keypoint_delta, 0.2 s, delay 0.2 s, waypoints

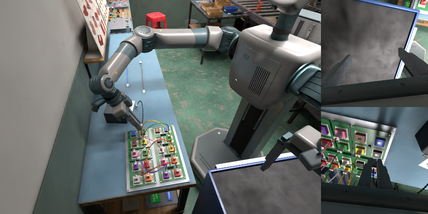R -103 629 525, 45 89 -1, -18 10 98, 13. L 309 446 169, 0 100 0, -47 0 88, 128. Base. Camera 1509, -1 70 72, 100 1 0

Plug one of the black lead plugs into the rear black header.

R507514498493503514497500489 L499500501500500500500499500 B500500500
